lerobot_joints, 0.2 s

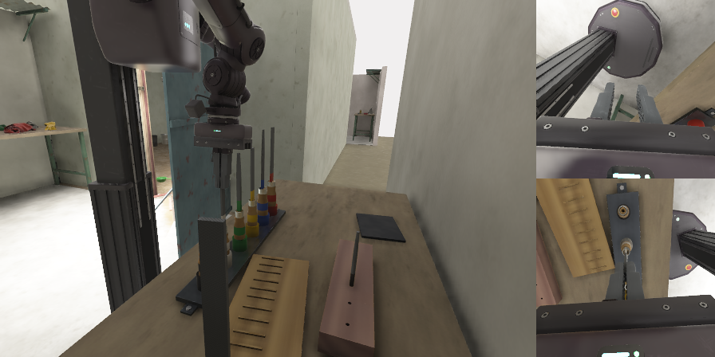R joints 84 62 -122 132 -69 -26 -97, 266 -253 214, -3 -10 -99, -96 29 0, 3. L joints 59 78 -120 131 -41 -23 -137, 145 218 156, -19 -23 -95, 97 10 -21, 30. Torso joints 921. Base. Camera 389 -784 379, -5 96 -28, 100 5 2
{"right_j1.pos": 84.5, "right_j2.pos": 62.2, "right_j3.pos": -121.7, "right_j4.pos": 131.6, "right_j5.pos": -69.1, "right_j6.pos": -26.4, "right_j7.pos": -96.6, "right_grip.pos": 2, "left_j1.pos": 58.7, "left_j2.pos": 77.8, "left_j3.pos": -119.8, "left_j4.pos": 130.8, "left_j5.pos": -41.0, "left_j6.pos": -23.3, "left_j7.pos": -136.8, "left_grip.pos": 27, "t1.pos": 921.3, "forward.pos": 0.0, "left.pos": 0.0, "turn_left.pos": 0.0}

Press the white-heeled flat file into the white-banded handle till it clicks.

{"right_j1.pos": 85.9, "right_j2.pos": 63.1, "right_j3.pos": -120.8, "right_j4.pos": 133.4, "right_j5.pos": -71.2, "right_j6.pos": -25.2, "right_j7.pos": -95.2, "right_grip.pos": 0, "left_j1.pos": 58.6, "left_j2.pos": 77.9, "left_j3.pos": -119.9, "left_j4.pos": 130.9, "left_j5.pos": -40.7, "left_j6.pos": -23.4, "left_j7.pos": -137.0, "left_grip.pos": 27, "t1.pos": 922.0, "forward.pos": 0.0, "left.pos": 0.1, "turn_left.pos": 0.0}
